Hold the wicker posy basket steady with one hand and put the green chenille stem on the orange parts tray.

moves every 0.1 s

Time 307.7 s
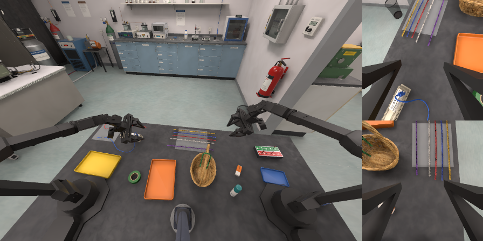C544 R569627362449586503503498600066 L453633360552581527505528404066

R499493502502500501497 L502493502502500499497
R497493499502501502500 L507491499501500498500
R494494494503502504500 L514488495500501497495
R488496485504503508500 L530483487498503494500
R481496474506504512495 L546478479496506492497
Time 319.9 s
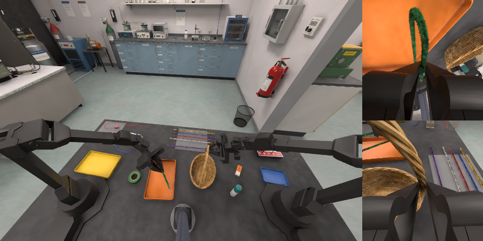C544 R537645346422559520517489598009 L479659315552573456585460535004

L486518494500499503500
L486519494501499503500
L487519494501500503500
L489518494502500503500
L491517494502501503500
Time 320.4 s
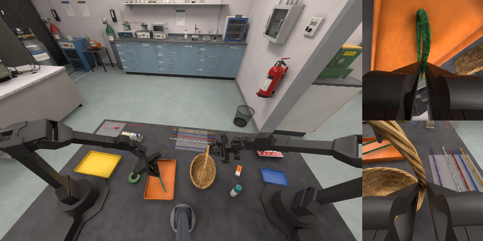C544 R537645346422559520517489598009 L474667313548576457587465535004

L494513494503501502500
L496510495
hold
hold
hold
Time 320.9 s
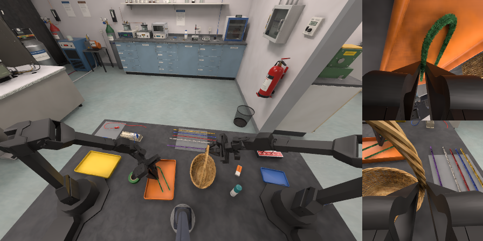C544 R537645346422559520517489598009 L472670312546578458588466533004

hold
L502498499500501499513
hold
hold
hold
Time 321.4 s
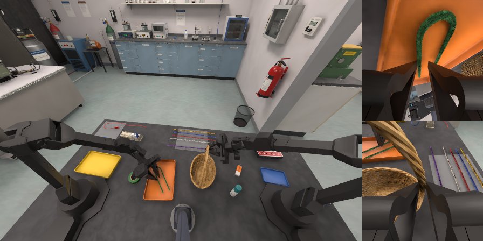C544 R537645346422559520517489598009 L472670312547578458588465534017

R497493502501500502521 L500499500501501499500
L498495501502500499500
R497493502501500502529 L495490502502499498500
L490481504504497496500
R498493502502500501519 L487472507505495493507
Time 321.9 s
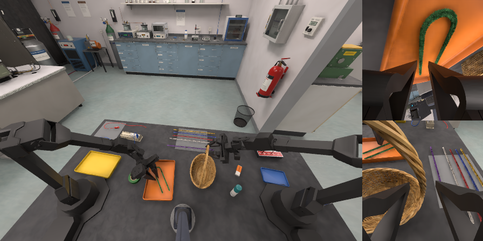C544 R537645346422559520518490598044 L470668312548578460587464534018

R502490501 L486465507506494491500
R509485500502500501506 L486463504507494490518
R519476497 L486463499508496489500
R530469496501500502505 L487464495508497489522
R535467494 L487467493508498489500
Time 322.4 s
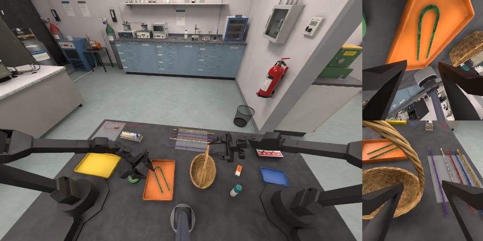C544 R543640344422559520517490598060 L464656311559575470580450534053

R535468493502500501506 L488470492508499490518
R528474494 L490475493507500491500
R519481495 L493481495505500493500
R511488497
hold
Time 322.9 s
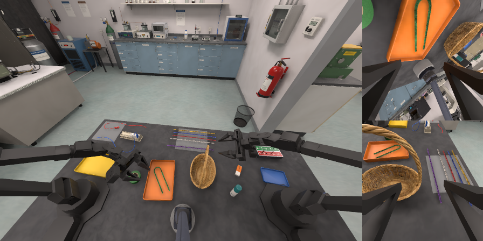C544 R552633342422559520517489598066 L461649309565571474575442531066

hold
L501495501
hold
hold
hold
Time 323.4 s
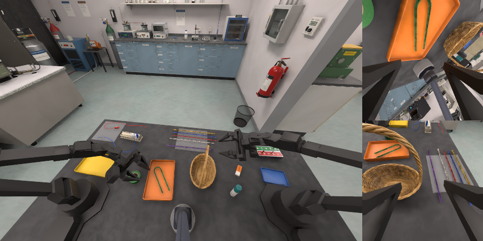C544 R552633342422559520517489598066 L461649309566571474575442531066

hold
hold
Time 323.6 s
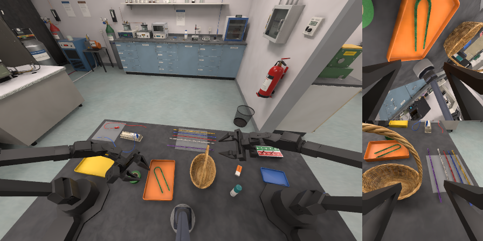C544 R552633342422559520517489598066 L461649309566571474575442531066

hold
R501493502
done
